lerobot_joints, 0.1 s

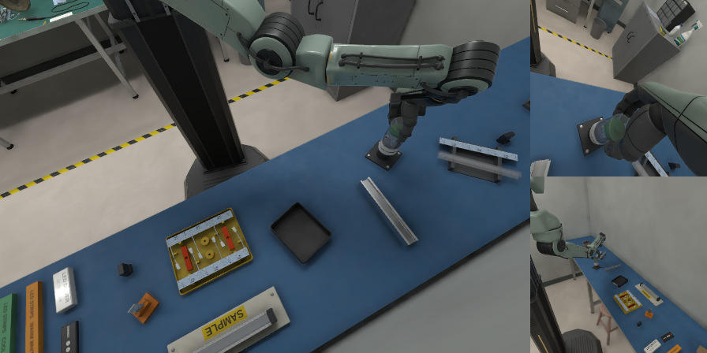R joints -56 52 46 28 -101 -102, 385 594 138, 18 1 -98, -94 31 -17, 48, tips 20 20 149, 31 87 150, 8 87 150, -14 51 68. Torso joints 677. Camera 736 188 689, -48 2 -88, 22 97 -9
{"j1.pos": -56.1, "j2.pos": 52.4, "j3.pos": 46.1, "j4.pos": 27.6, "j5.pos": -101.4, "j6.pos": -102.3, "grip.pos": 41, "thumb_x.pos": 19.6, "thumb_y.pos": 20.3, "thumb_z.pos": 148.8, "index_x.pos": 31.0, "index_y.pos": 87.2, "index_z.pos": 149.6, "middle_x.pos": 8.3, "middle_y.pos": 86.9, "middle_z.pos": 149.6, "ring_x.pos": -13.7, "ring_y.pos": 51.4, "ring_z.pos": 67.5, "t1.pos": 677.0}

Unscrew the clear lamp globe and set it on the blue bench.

{"j1.pos": -56.9, "j2.pos": 58.1, "j3.pos": 34.4, "j4.pos": 25.7, "j5.pos": -102.7, "j6.pos": -118.4, "grip.pos": 28, "thumb_x.pos": 20.9, "thumb_y.pos": 38.0, "thumb_z.pos": 146.2, "index_x.pos": 29.9, "index_y.pos": 79.1, "index_z.pos": 148.5, "middle_x.pos": 8.2, "middle_y.pos": 79.6, "middle_z.pos": 147.6, "ring_x.pos": -13.6, "ring_y.pos": 50.6, "ring_z.pos": 68.0, "t1.pos": 676.9}
